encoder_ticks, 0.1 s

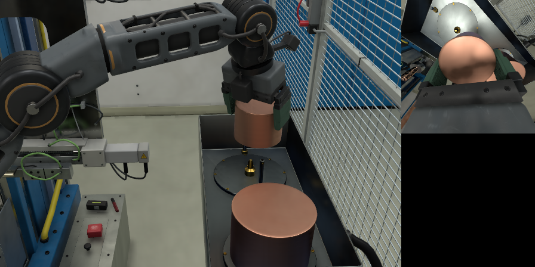R joints 26 37 47 7 83 -31, 603 -234 1204, 26 2 -97, 9 -100 0, 90. Torso joints 523. Camera 19 -635 1562, 63 59 -50, 68 -73 0
2340,2469,2585,2133,2988,1699,90,523

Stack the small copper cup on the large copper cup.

2405,2420,2662,2148,2970,1630,73,523
